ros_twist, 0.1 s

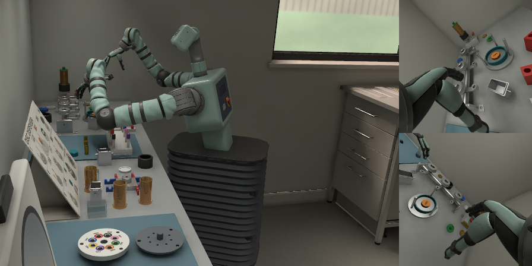R 638 -281 244, 0 0 -100, 87 50 0, 81, tips 13 -10 103, 18 89 104, 3 90 105. L 611 83 154, 1 -3 -100, -87 48 -2, 81, tips 12 21 98, 18 -99 98, 3 -99 100. Base. Camera -340 1918 713, 20 -92 -32, -97 -24 6

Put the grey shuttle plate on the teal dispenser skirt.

right_twist: {linear: {x: 0.000, y: 0.000, z: 0.000}, angular: {x: 0.00, y: 0.00, z: 0.00}}
right_gripper: {position: 0.081}
right_thumb: {thumb_x: 0.000, thumb_y: 0.000, thumb_z: 0.000}
right_index: {index_x: 0.000, index_y: 0.000, index_z: 0.000}
right_middle: {middle_x: 0.000, middle_y: 0.000, middle_z: 0.000}
left_twist: {linear: {x: -0.059, y: 0.225, z: -0.008}, angular: {x: 0.02, y: -0.02, z: -0.20}}
left_gripper: {position: 0.081}
left_thumb: {thumb_x: 0.000, thumb_y: 0.000, thumb_z: 0.000}
left_index: {index_x: 0.000, index_y: 0.000, index_z: 0.000}
left_middle: {middle_x: 0.000, middle_y: 0.000, middle_z: 0.000}
cmd_vel: {linear: {x: 0.000, y: 0.000}, angular: {z: 0.00}}
